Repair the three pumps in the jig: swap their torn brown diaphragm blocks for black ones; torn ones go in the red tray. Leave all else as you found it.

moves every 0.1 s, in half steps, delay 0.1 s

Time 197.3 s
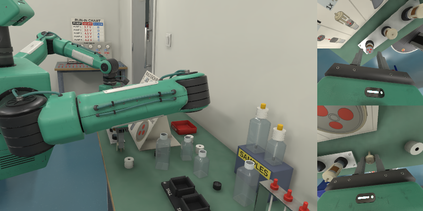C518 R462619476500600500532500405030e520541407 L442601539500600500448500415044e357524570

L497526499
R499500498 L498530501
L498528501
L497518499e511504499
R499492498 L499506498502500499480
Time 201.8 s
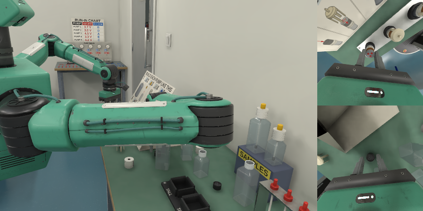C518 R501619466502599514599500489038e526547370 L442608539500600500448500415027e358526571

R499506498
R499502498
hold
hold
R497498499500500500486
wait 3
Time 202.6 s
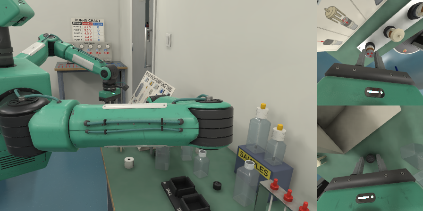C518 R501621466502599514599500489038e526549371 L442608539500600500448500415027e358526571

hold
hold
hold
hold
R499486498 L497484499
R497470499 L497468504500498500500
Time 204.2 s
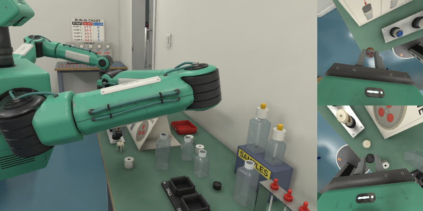C518 R460600466503599514599499485027e523533390 L431600565500600500475500403027e339529571

R417494498e477482571
R443494497 L501498497
R472496498
hold
R499500498
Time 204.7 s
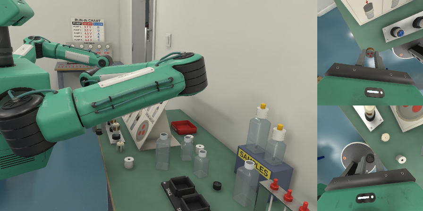C518 R443599466503599514599500485027e518529407 L431600565500600500476500403027e339530571

hold
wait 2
L501496497
L500496496
hold
hold
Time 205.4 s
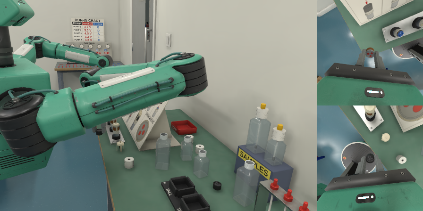C518 R443600466502599514599500485027e518529407 L431600565500600500476500403027e339530571

hold
R501496497 L499496498
R501492497e501494497 L499490498e504494500
R498484496e500486500 L501482497e507486501
R498478496e501480502 L501476497e507478501
R499472498e500474500 L498470496e504470500
R499464498e500468500 L498464496e504466500
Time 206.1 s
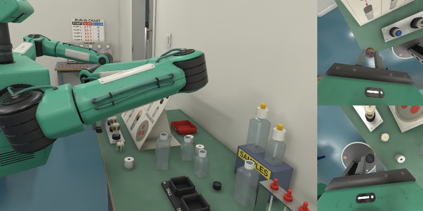C518 R443596466502599514599500485027e518526407 L431596565500600500476500403027e339527571

R498456496e502462499 L499456498e504462500
R500452496e501458497 L499450498e504456500
R501446497e500454496 L499446498e504454500
R499450498e499456498 L498448496e504456500
R499456498e500462500 L500454496e504458500
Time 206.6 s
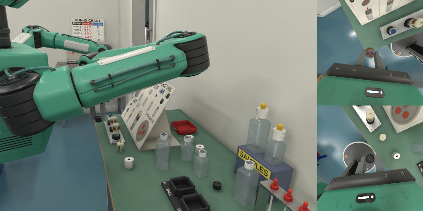C518 R443584466502599514599500485027e517514407 L431584565500600500476500403027e339516571

R499460498e502464499 L501460497e507462501
R501460497e502462499 L499458498e505460502
R500458496e502460499 L499456498e504458500
R498456496e500460500 L498456496e504458500
R499458498e500462500 L498458496e507460501
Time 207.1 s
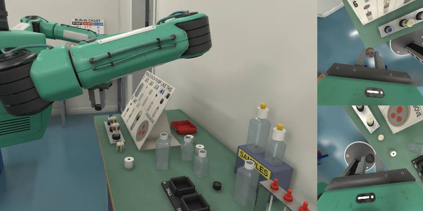C518 R443572466502599514599500485027e517503407 L431572565500600500476500403027e339504571

R499458498e500462500 L499458498e507460501
R499460498e502464499 L501458497e507460501
R500460496e502464499 L500460496e507460501
R500458496e502462499 L498456496e505458502
R498454496e500458500 L499452498e504456500
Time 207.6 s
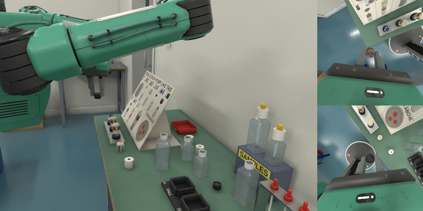C518 R443561466502599514599500485027e517491407 L431561565500600500476500403027e339493571

R499456498e500460500 L499456498e506458499
R499460498e500462500 L498460496e507460501
R501458497e502462499 L500456496e505458502
R500456496e502460499 L501452497e507456501
R500454496e502458499 L498454496e507456501
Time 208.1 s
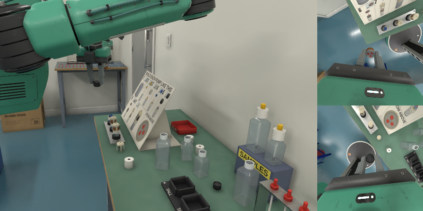C518 R443549467502599514599500485027e517480407 L431550565500600500476500403027e339481571

R498456496e500458500 L498456496e504456500
R498456496e500458500 L499454498e504458500
R498456496e500460500 L499454498e507458501
R501454497e502460499 L500454496e507456501
R501454497e502460499 L500454496e507456501
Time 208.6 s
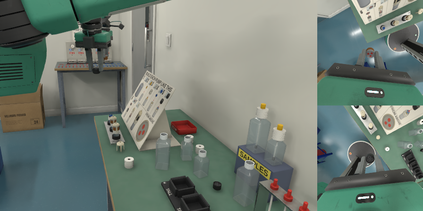C518 R443537466502599514599500485027e517467407 L431537565500600500476500403027e339469571

R498454496e500458500 L498452496e506456499
R498458496e500460500 L498456496e504458500
R498460496e502462499 L498458496e507460501
R501456497e502460499 L501456497e507458501
R501456497e502460499 L501456497e507456501
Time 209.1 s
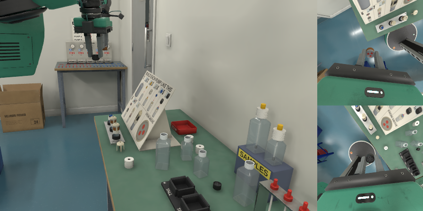C518 R443525466502599514599500485027e517456407 L431525565500600500476500403027e339457571

R500460496e500462500 L498458496e507456501
R498466496e501464502 L498464496e507458501
R498472496e501472502 L498472496e507468501
R498480496e500482500 L498480496e507480501
R501488497 L501486497e509488500
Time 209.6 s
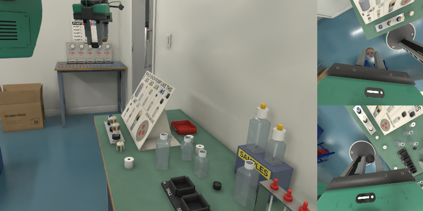C518 R443516466502599514599500485027e518445407 L431516565500600500476500403027e339446571

R501492497 L501490497e504494500
Le504498500
hold
hold
R498498496 B500501499
B501505492
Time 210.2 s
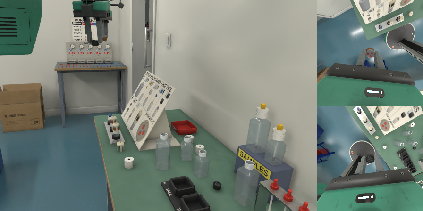C518 R443514466502599514599500485027e518443407 L431514565500600500476500403027e339445571

B504513480
B507523467
B510531455
B512538445
B514544437
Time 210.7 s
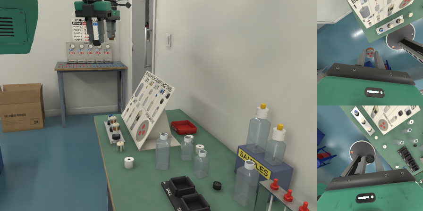C518 R445514468504599514597500475027e513444403 L443514568500600500466500406027e351445583

B515547430
B516548428
B517549426
B516548429
B515546433
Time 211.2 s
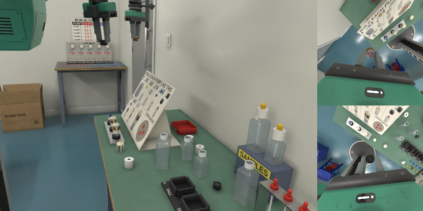C518 R450514475507599512587500451027e498444393 L474514572500600500443500418027e390444609

B513541440
B511535448
B509528458
B506519471
B503511484
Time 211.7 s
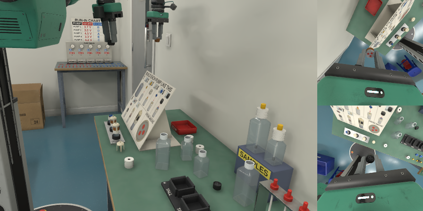C518 R456514479509599510574500433027e485443388 L500514569500600499426500432027e426444623

hold
hold
hold
hold
hold
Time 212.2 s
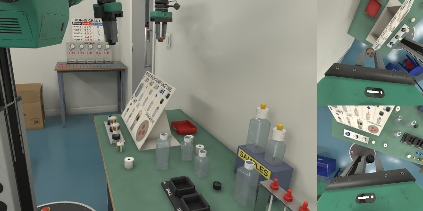C518 R456514479510599510572500431027e483443388 L503514567500600500424500434027e430444625

R496514511 L505514493500498500500
R492530524 L511532481500496500500
R488550539 L520556473500494500500
R485564552500502500500 L525574465500494500500
R482574560 L530584461500492500500e564516462
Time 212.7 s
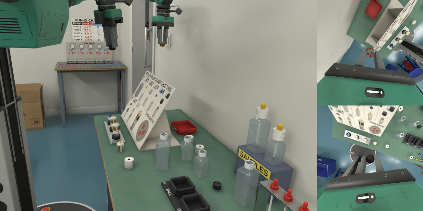C518 R455521485510599510572500431027e486447396 L506521564500600500426500432027e435446622

R481576562 L532584460499492498500e563520460
R481576561502502499500 L530582461499492498500e559540465
R481574558 L527582460502492499500e555554467
R482574560 L527584460502490499500
R481574561 L530584461499490498500
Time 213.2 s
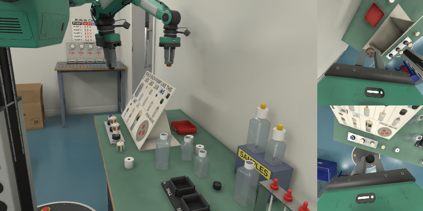C518 R451542502510599509571500430027e489462420 L515546554500600500432500427027e452455612

R481574561502502499500 L532586460499492498500
R482576560 L530586461500492500500e552548446
R482574560 L530584461500492500500e550548442
R482574560500502500500 L530584461499492498500
R482576560e473578553 L528586462501490497500
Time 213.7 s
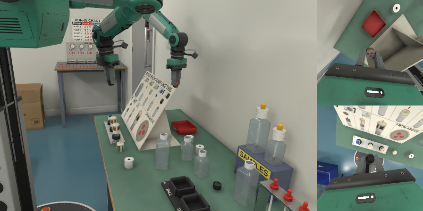C518 R446564519510599510570500429027e486478440 L525570544499600500438499421027e466468599

R482578560e467612532 L529586464502490499500
R483580553e459620522 L528586466500492500500
R485580547502502499500e452618516 L525586468499492498500
R487576537e449612509 L519580475501492497500
R488572526e456584506 L512572483502494499500
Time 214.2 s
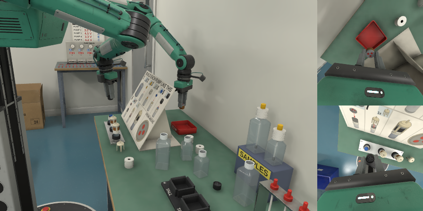C518 R442586536510599509569500428027e475506450 L533595534499600500445499416027e474486583

R493558512e470550503 L505556491500496500500
R497542504e479540493 L500540496
R499526498e483536488 L499524498
R498512496e488526488 L497512499
hold
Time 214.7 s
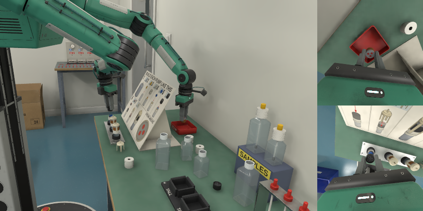C518 R441601540510599509569500428027e467522451 L535610532499600500448499415027e475497575

hold
hold
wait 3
R498500496
hold
R498498496
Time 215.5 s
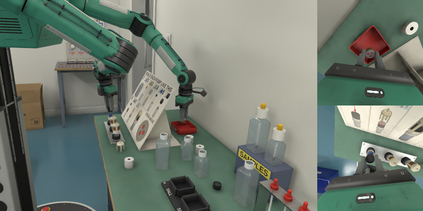C518 R441601540510599510569500428027e466523450 L535610532500600500448500415027e475497575

hold
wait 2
R501514497500502500500 L498512496
R502528499500504500500 L497526495
R500524500500504500500 L498534492
R499514498 L498532492
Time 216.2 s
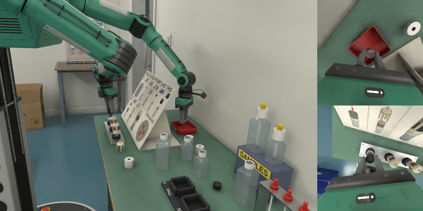C518 R442605539510599509568500427027e465525450 L535614531499600500448499415027e475500573

R499512498 L497526495
R497512499 L498514496
R497510499
R499508498
R499504498
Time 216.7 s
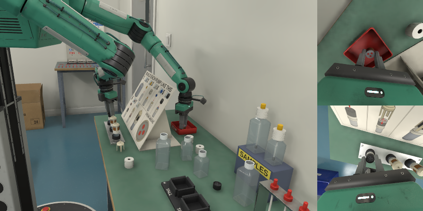C518 R442609540510599509567500426027e464526450 L535619530500600500448500415027e474505570

hold
hold
hold
hold
L497498499
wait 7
L497498499500500500510
L499498498500500500508
hold
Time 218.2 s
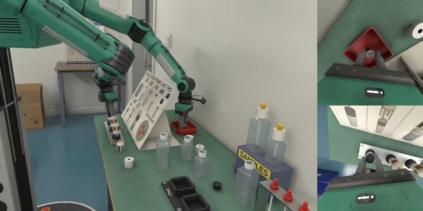C518 R442609540510599509567500426027e463526450 L535619531499600500448499415037e474505570

hold
L496494497
L496490497
L499486498502500499500
L499488498
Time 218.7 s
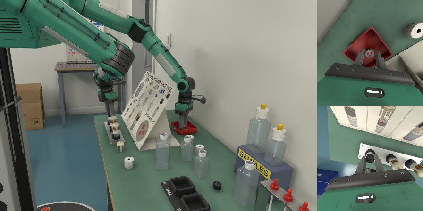C518 R442609540510599509567500426027e463526450 L535618530500600500448500415035e474505570

L498492496
hold
hold
L497496499500500500490
hold
hold
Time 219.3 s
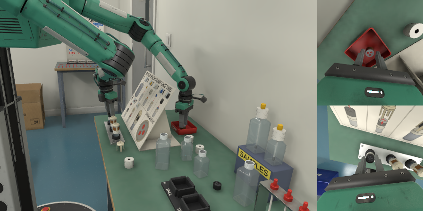C518 R442609540510599509567500426027e463526450 L535617530500600500448500415035e475503570

hold
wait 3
R499500498500500500515 L496490497
L498478496
L499450498
R496498497 L499422498e505448529
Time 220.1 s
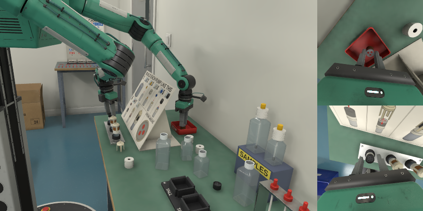C518 R442609540510599509567500426042e463526450 L535615530500600500448500415026e475502571

R496498497 L500404500e506434530
R496496497 L499394498e502432532
R499480498 L499388498500500500500e497434535
R500458496 L499388498e498434528
R505440482499506503500 L499388498e494434525
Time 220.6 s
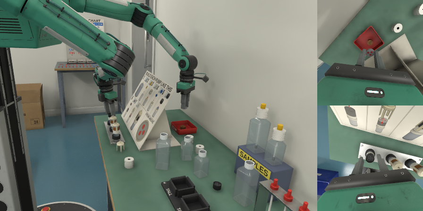C518 R442608539510599509567500426042e464526450 L535589530500600500448500415026e475484581

R510430462497512504500 L496390497e492442524
R520444435497516504500 L492390497e490444525
R527464414498516505503 L483390497e485442525
R530484401498516505500 L462398500e478444533
R529498399497516504500 L441414502e469450542
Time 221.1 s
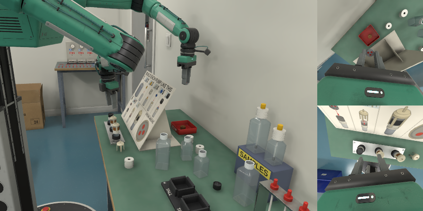C518 R446593526508599507559501419045e473519437 L534559530500600500448500415026e472466589

R530504401495516504500 L417440507e463460547
R531508403495516504500 L400468509e461474548
R530514401495516504500 L391498509e462488545
R530516401498516505500 L390516507e465502542
R531522403498516505500 L392526506e467510538
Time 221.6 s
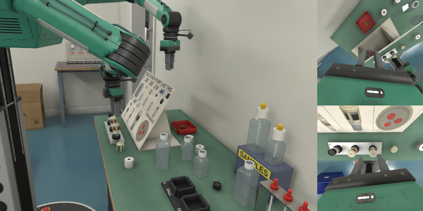C518 R455595499504600503546500411045e477518411 L511546533501600500448501415026e461455603

R530528406495516504500 L392532506499500503500e470514535
R522538422495514504500 L393532505e470516535
R514546442497512504500 L394532507
R507546468 L393532508e467544534
R502540490500502500500 L393534508e466550534
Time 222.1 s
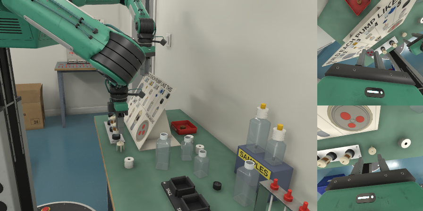C518 R462604477500600500533500406045e474518390 L482555535500600500448500415026e452459613

R498526501 L397540508e471546527
R498512501e497506504 L402546508e468558525
R499504498e498504501 L408556507500500500500e470564521
L416566505e470570517
L430578503e478572509
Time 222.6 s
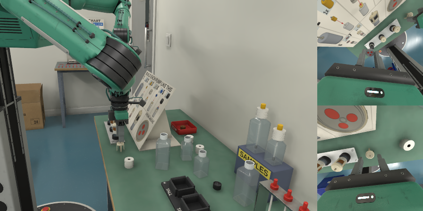C518 R463611476500600500532500405045e472521390 L454568537500600500448500415026e443475621

L444588503e488570494
L465588501e488566494
L482582500e486564494
L490564498
L495544498
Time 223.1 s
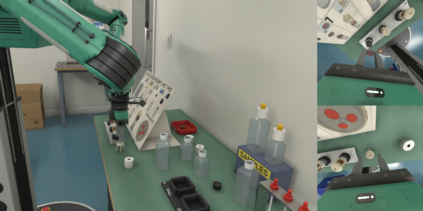C518 R463611476500600500532500405045e472521390 L442592538500600500448500415026e438494621

L499524498
L499510498
hold
L497500499
hold
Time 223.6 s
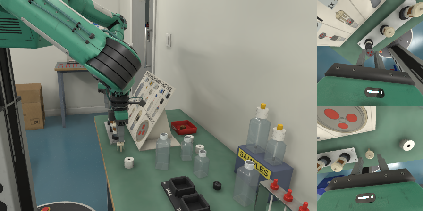C518 R463611476500600500532500405045e472521390 L442599538500600500448500415026e438498619

hold
hold
R497514499 L502510499
R497530499 L503524501
R497536499 L504530503
R497534499 L501528502500502500500
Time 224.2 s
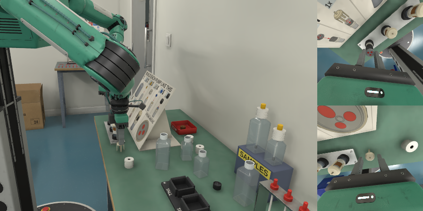C518 R463615476500600500532500405045e472523391 L442602539500600500448500415026e438500619

R499522498 L500520500
R499508498500500500460 L500512500
R497500499500500500460 L497508499
R497498499500500500460 L496506497
R497498499500500500490
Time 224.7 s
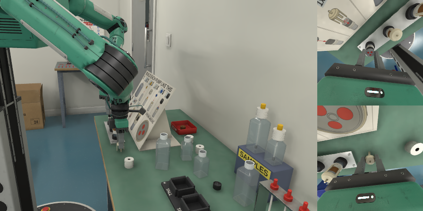C518 R463619476500600500532500405030e470525392 L443607539500600500447500415026e438502617

R497498499502500499490
R499498498502500499490
R499500498
hold
hold
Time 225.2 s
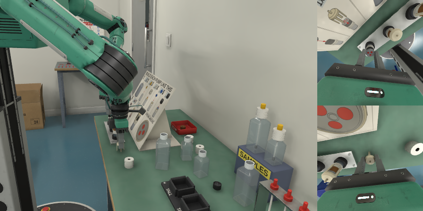C518 R463619476500600500532500405030e470525392 L443607539500600500447500415026e438502617

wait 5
R498500501
hold
hold
hold
L497502499500500500516
hold
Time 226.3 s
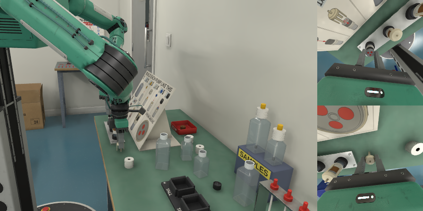C518 R463619477500600500532500405030e470526392 L443607539500600500447500415027e438502617

L499500498
hold
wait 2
R499494498
R499484498
R498466501 L497490499
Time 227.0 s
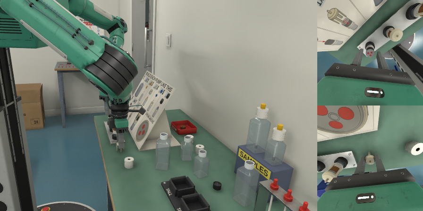C518 R463619477500600500532500405030e470525392 L443608539500600500447500415042e438502617

R497442504 L497478499e505484502
R494424514 L495470498499496494500
R488416530 L490468498497490484500
R481418552 L479472499495484476500
R475430568 L471478501492482470500
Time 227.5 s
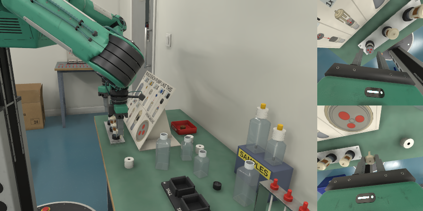C518 R462603480500600501532501405030e475519393 L442602539506600499450502413042e435500620

R471444578 L466484503491482469500
R470460586 L463488502492482470500
R470470590 L465490501492482470500
R469480591 L465492501492482470500
R467486592e486514596 L465494501494484470500e462526503
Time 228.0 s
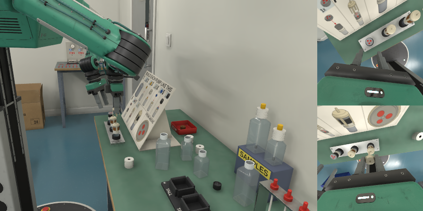C518 R454589503500600500532500405030e478517414 L433598540534594495467507406042e419506626

R466488594e480514596 L463494502494484470500e466528499
R466492594e476510596 L463494502492482470500
R466498594e469506597 L463496502492482470500
R470510584e466508585 L463496502492482470500
R475524568e464514568 L463494502492482470500
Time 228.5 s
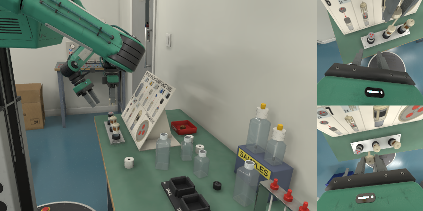C518 R445587529500600500532500405030e472520441 L423597541559580497486507401042e409514625

R483536544 L463496502494482470500
R493538517 L463496502494484470500e451538486
R498532501 L468496502494486474500e450530489
R498518496 L475496503496488482500
R498508496 L485498501497494490500
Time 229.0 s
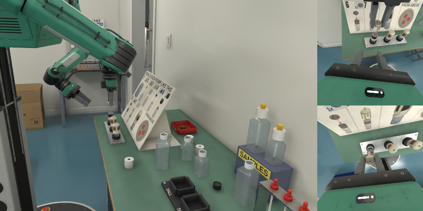C518 R442595540500600500532500405030e465524451 L414596543579561503503501400042e397525621

L493498499500498496500
hold
hold
hold
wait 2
R499508498
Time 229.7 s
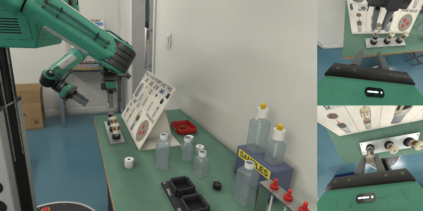C518 R442597540500600500532500405030e465524451 L412596543582557505506500400042e395527619

R498518496498500501500
R498516496
R497510499
R497510499
R496510497
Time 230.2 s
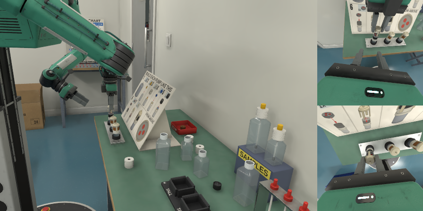C518 R442600540499600499532500405030e464525451 L412596543582557505506500400042e396527620

R498506496
hold
hold
hold
R497508499
